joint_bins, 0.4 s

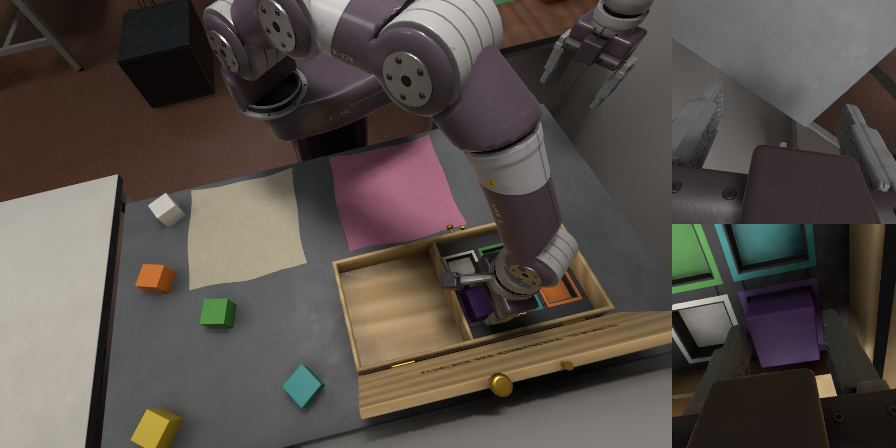R joints -18 59 17 68 0 36 -53, 523 -41 845, -1 0 -100, 95 -33 0, 61. L joints 29 11 28 122 0 20 -109, 304 326 977, 0 0 -100, -99 -16 0, 94. Torso joints 762. Base. Camera 551 -301 1475, -44 16 -88, 51 85 -10

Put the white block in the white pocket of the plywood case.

128 105 126 141 128 141 128 165 128 128 128 128 128 128 128 255 128 128 128 128
